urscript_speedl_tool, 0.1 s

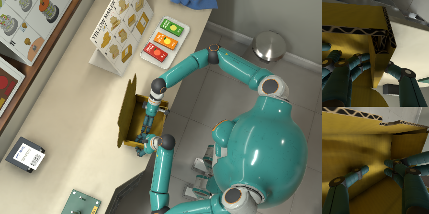R 62 1541 444, -20 79 -57, -15 -60 -78, 34, tips 0 -23 142, 12 28 147, -12 28 147. L 26 1536 352, -48 86 14, -22 4 -98, 15, tips 0 14 143, 12 -19 146, -12 -16 145. Base. Camera 2390, 8 94 33, 100 -9 0

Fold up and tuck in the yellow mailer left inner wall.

speedl(in_tool([0.003, 0.001, -0.007, 0.00, 0.00, 0.00]), a=5) # right
rq_move(102) # right
set_thumb([0.000, 0.000, 0.000]) # right
set_index([0.000, 0.000, 0.000]) # right
set_middle([0.000, 0.000, 0.000]) # right
speedl(in_tool([-0.005, 0.000, -0.017, 0.22, 0.02, -0.16]), a=5) # left
rq_move(254) # left
set_thumb([0.000, -0.012, -0.008]) # left
set_index([0.000, 0.000, 0.000]) # left
set_middle([0.000, 0.009, -0.007]) # left
set_base([0.000, 0.000, 0.00])
